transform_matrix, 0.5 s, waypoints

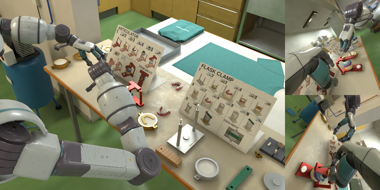R 665 87 185, 53 -15 -83, 35 94 6, 1, tips 24 41 133, 27 70 135, 9 56 78. L 687 285 203, 21 -38 -90, -44 78 -44, 44, tips 21 -26 153, 29 -91 155, 5 -90 154. Base. Camera -7 -818 1051, 53 55 -64, 72 -69 0
right matrix: -0.772 0.348 0.532 0.665 0.321 0.936 -0.145 0.087 -0.548 0.059 -0.834 0.185; gripper: 0.001; thumb: 0.024 0.041 0.133; index: 0.027 0.070 0.135; middle: 0.009 0.056 0.078
left matrix: -0.873 -0.441 0.211 0.687 -0.488 0.784 -0.384 0.285 0.004 -0.438 -0.899 0.203; gripper: 0.044; thumb: 0.021 -0.026 0.153; index: 0.029 -0.091 0.155; middle: 0.005 -0.090 0.154
base: 0.000 0.000 0.000

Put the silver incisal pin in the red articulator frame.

right matrix: -0.772 0.346 0.532 0.665 0.324 0.936 -0.138 0.087 -0.546 0.066 -0.835 0.133; gripper: 0.000; thumb: 0.024 0.048 0.131; index: 0.028 0.064 0.133
left matrix: -0.873 -0.441 0.211 0.686 -0.488 0.784 -0.384 0.284 0.004 -0.438 -0.899 0.204; thumb: 0.021 -0.025 0.153
base: 0.000 0.000 0.001
